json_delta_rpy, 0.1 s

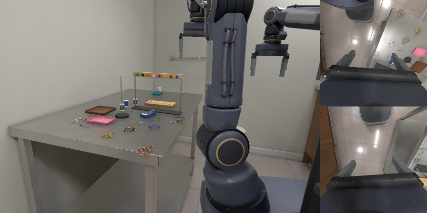R 441 -61 265, 0 0 -100, 0 100 0, 110. L 369 250 332, 0 0 -100, 0 100 0, 110. Base. Camera -410 326 324, 96 8 -25, 9 -100 2

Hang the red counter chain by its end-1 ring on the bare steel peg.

{"left": {"position": {"x": -7.4, "y": 7.7, "z": -10.0}, "rotation": {"roll": 0.9, "pitch": 0.7, "yaw": -1.5}, "grip": 0.64}, "base": {"forward": -0.3, "left": 0.1, "turn_left": 0.0}}
